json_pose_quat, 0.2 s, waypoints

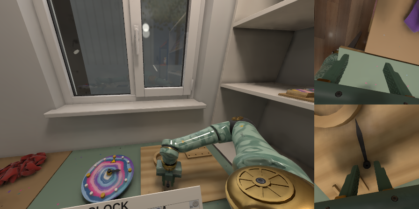R 352 -367 35, 0 0 -100, -81 -59 0, 30. L 585 306 182, 0 0 -100, 78 -63 -1, 70. Base. Camera 161 -70 574, 62 -70 -35, -75 -66 0
{"right": {"position": [0.352, -0.367, 0.035], "rotation": [0.001, -0.891, 0.454, 0.000], "gripper": 0.030}, "left": {"position": [0.585, 0.306, 0.182], "rotation": [0.003, -0.902, -0.431, 0.001], "gripper": 0.070}, "base": [0.000, 0.000, 0.000]}

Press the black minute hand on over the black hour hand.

{"right": {"position": [0.351, -0.368, 0.023], "rotation": [0.001, -0.889, 0.458, 0.000]}, "left": {"position": [0.585, 0.305, 0.182]}}
